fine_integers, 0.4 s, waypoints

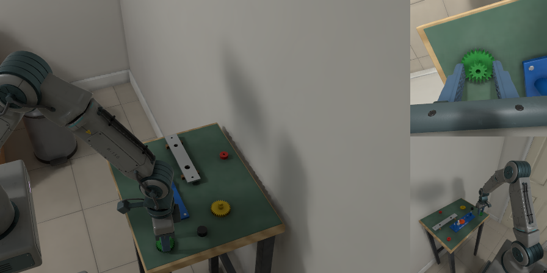R 483 -225 24, 0 -1 -100, 17 98 -1, 37. Base. Camera 333 -948 1014, 26 70 -66, 93 -37 -2
48263,-22485,2373,2721,31272,-91,3656,0,0,0

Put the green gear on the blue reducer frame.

48276,-22487,2952,2648,31242,-49,0,-1,0,-10
